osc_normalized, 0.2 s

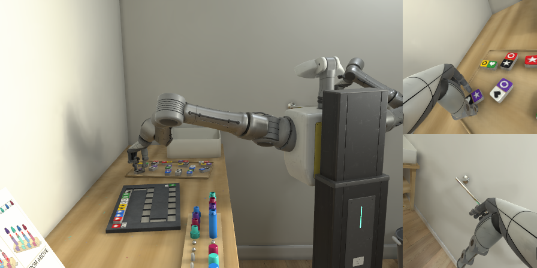R 547 -423 1061, 0 0 -100, 100 0 0, 104, tips 9 -10 133, 25 112 135, 7 113 135, -11 113 131. L 533 670 828, 0 0 -100, -83 -56 0, 19, tips 15 -26 134, 17 -76 135, 7 -47 80, -11 -43 71. Base. Camera -1227 911 1349, 93 -29 -20, -30 -95 -2

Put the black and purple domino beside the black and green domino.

[0.000, 0.000, 0.000, 0.000, 0.000, 0.000, -1.00, 0.000, 0.000, 0.000, 0.000, 0.000, 0.000, 0.000, 0.000, 0.000, 0.000, 0.000, 0.000, 0.000, 0.002, -0.024, 0.000, 0.000, 0.000, 0.63, 0.000, 0.000, 0.000, 0.000, 0.000, 0.000, 0.000, 0.000, 0.000, 0.000, 0.000, 0.000, 0.000, 0.000, 0.000]
